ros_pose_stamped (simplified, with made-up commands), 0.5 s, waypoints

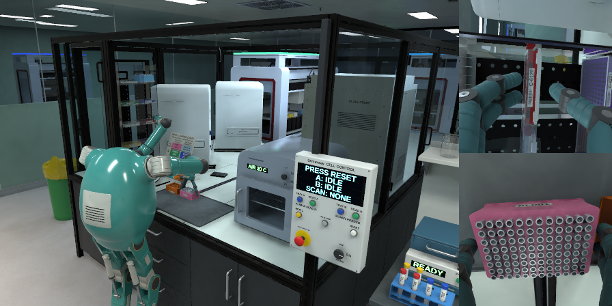R 546 -126 45, 1 1 -100, 33 94 1, 126, tips 0 -76 145, 12 75 147, -12 75 146. L 656 205 497, 63 77 -13, -4 -13 -99, 30, tips 0 25 146, 12 -23 147, -12 -23 146. Base. Camera -1442 -1201 938, 90 35 -26, 37 -93 1
right_pose: {position: {x: 0.5461, y: -0.1257, z: 0.0453}, orientation: {x: 0.168, y: 0.986, z: 0.005, w: 0.005}}
right_gripper: {position: 0.1261}
right_thumb: {thumb_x: 0.0000, thumb_y: -0.0759, thumb_z: 0.1449}
right_index: {index_x: 0.0115, index_y: 0.0753, index_z: 0.1466}
right_middle: {middle_x: -0.0115, middle_y: 0.0747, middle_z: 0.1462}
left_pose: {position: {x: 0.6564, y: 0.2053, z: 0.4966}, orientation: {x: -0.715, y: 0.233, z: -0.236, w: 0.615}}
left_gripper: {position: 0.0305}
left_thumb: {thumb_x: 0.0000, thumb_y: 0.0245, thumb_z: 0.1457}
left_index: {index_x: 0.0115, index_y: -0.0232, index_z: 0.1466}
left_middle: {middle_x: -0.0115, middle_y: -0.0229, middle_z: 0.1464}
base: {forward: 0.0000, left: 0.0000, turn_left: 0.000}

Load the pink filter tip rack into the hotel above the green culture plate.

right_pose: {position: {x: 0.5474, y: -0.1259, z: 0.0449}, orientation: {x: 0.168, y: 0.986, z: 0.005, w: 0.005}}
right_gripper: {position: 0.1211}
right_thumb: {thumb_x: 0.0000, thumb_y: -0.0688, thumb_z: 0.1451}
right_index: {index_x: 0.0115, index_y: 0.0693, index_z: 0.1466}
right_middle: {middle_x: -0.0115, middle_y: 0.0678, middle_z: 0.1464}
left_pose: {position: {x: 0.6493, y: 0.1868, z: 0.4956}, orientation: {x: -0.703, y: 0.268, z: -0.266, w: 0.603}}
left_gripper: {position: 0.0618}
left_thumb: {thumb_x: 0.0000, thumb_y: 0.0430, thumb_z: 0.1458}
left_index: {index_x: 0.0115, index_y: -0.0417, index_z: 0.1466}
left_middle: {middle_x: -0.0115, middle_y: -0.0415, middle_z: 0.1464}
base: {forward: -0.0001, left: -0.0001, turn_left: 0.000}
